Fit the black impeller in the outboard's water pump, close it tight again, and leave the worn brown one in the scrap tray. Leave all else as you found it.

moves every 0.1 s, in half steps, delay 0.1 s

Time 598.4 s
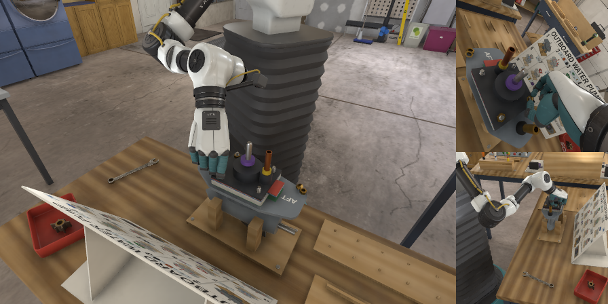C538 R495589351500600499505499400003t518532608i519556606m507545564r490542557l478541552e453549445

Rt500496501
Rt500498500
Rt500501499i500503501m500499504r500498502l500499502
Rt500502499m500500506r500499504
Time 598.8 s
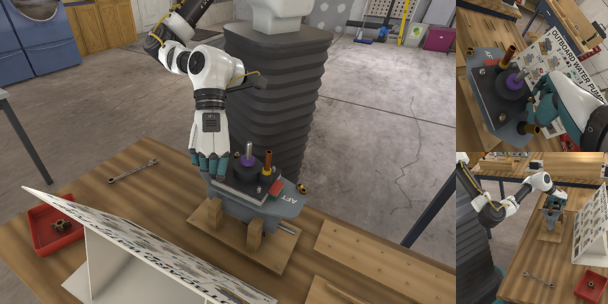C538 R495590351500600500505500400010t518528608i518560606m507545565r490542557l478541552e453549446

Ri500503501m500500506l501497503
Ri499502501m500500505r500500502l501498503
Rr500500502l501499503
Rr500500502
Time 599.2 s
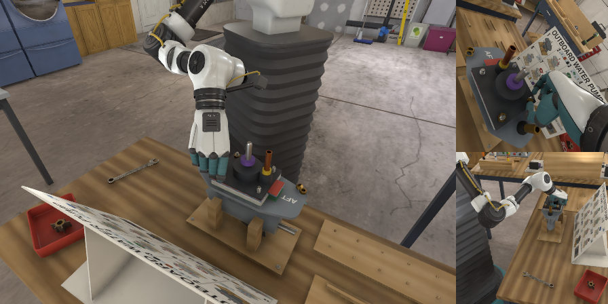C538 R495590351500600500505500400009t518530607i518563607m507544572r490541561l479538556e453549446

Rr500500502
Rr500500502l500500501
Rl500500501
hold
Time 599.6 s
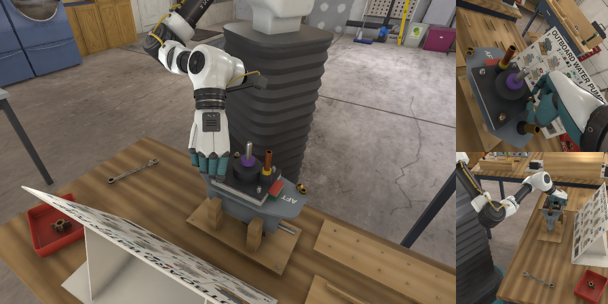C538 R495590351500600500505500400009t518529607i518564608m507544573r490541564l479539558e453549446

R501494503500504500500r500499501l500501501
R501490503500508500500
R502486501500510500500
R503484497500510500500m500500501r500500501
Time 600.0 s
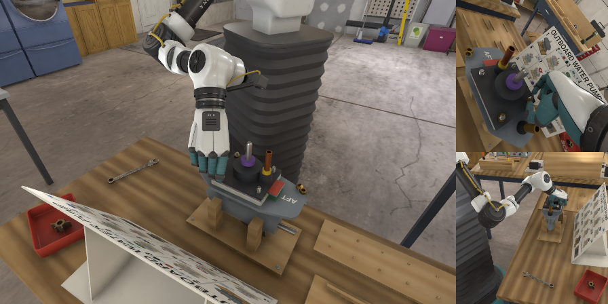C538 R495589351500600500502500400009t518530607i518564608m507544573r490540565l479539559e454549445

R503488492500508500500
R504492489500506500500l500500501
R503500491t499501499
hold
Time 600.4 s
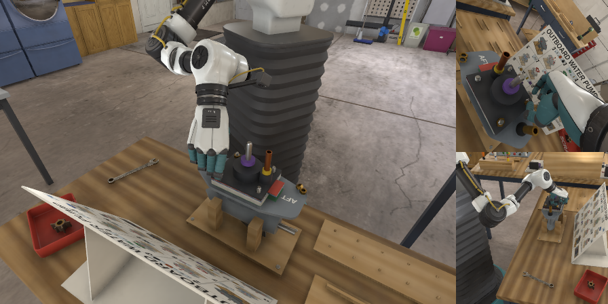C538 R495587350500600500497500400009t518530607i518564608m507544574r490540566l478539559e456551444

R502502501
R502500501
hold
R502498501
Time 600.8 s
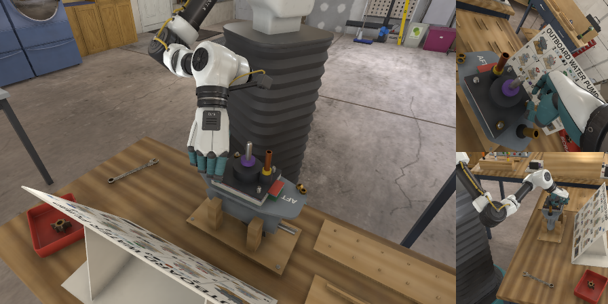C538 R495588349500600500497500400008t517531606i518564608m507544574r490540566l478539560e457552444

hold
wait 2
R502498505
R502498507
R503498510t501499501
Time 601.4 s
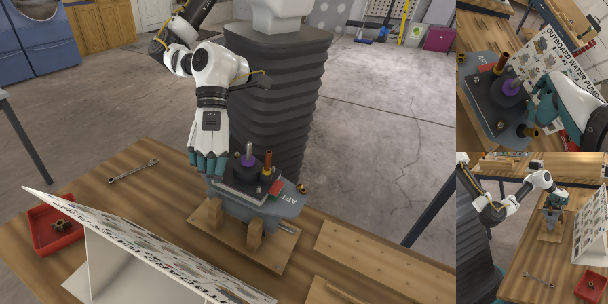C538 R495588350500600500497500400008t517531606i518564608m507544574r490540566l478539560e456551445

R503498510
R502498511
R501498509
R501498509500502500500t500499501
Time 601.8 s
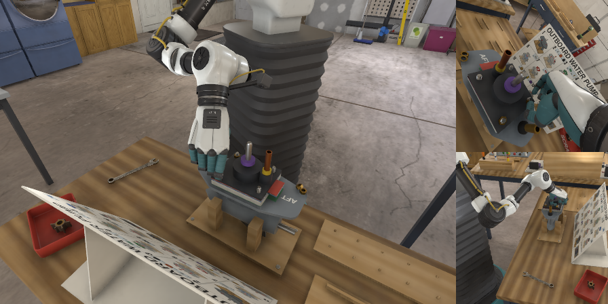C538 R495588352500600500497500400008t518531606i518564608m507544574r490540566l478539560e455550446

R502498507500506500500
R498494506500518500500
R494492504500530500500
R488490504500548500500
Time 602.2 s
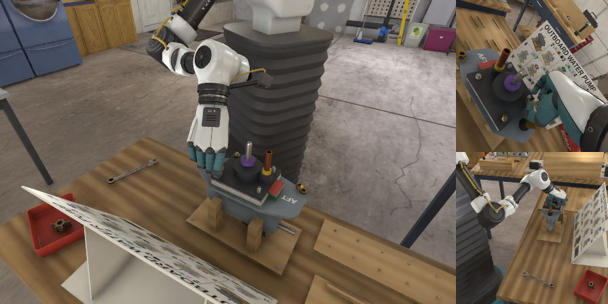C538 R494588353500600500487500401009t518530607i518564608m507544574r490540566l478539560e456552446

R483496507499562502500t500500499
R480500508499566502500
R482504511502556501500
R487502508502536501500
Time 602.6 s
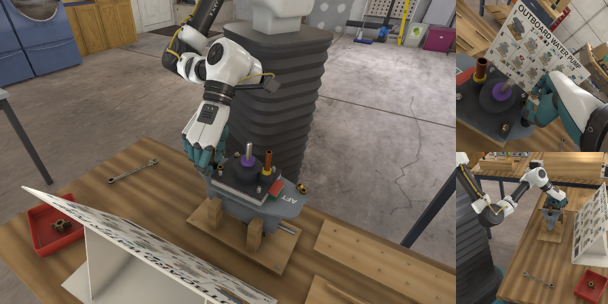C538 R491588354500600500453500412009t518530606i518564608m507544574r490540566l478539560e465559446

hold
R499498502499504502500
hold
hold
